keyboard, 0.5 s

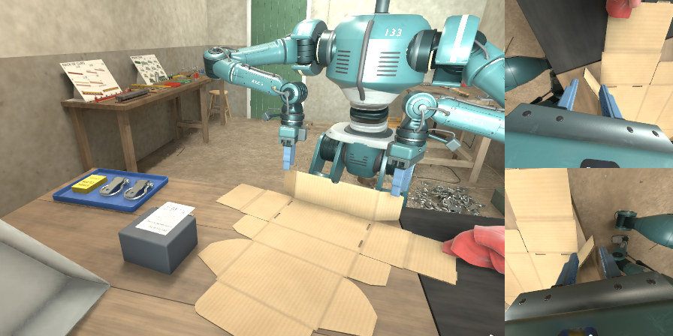R 112 350 829, -2 100 -6, 35 6 94, 40. L 373 348 665, -2 100 -5, -70 -5 -71, 40. Base. Camera 442, 0 40 91, 100 -1 0

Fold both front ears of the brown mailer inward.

R> a24 f17 s19 x40 L> a7 f17 s29 x39
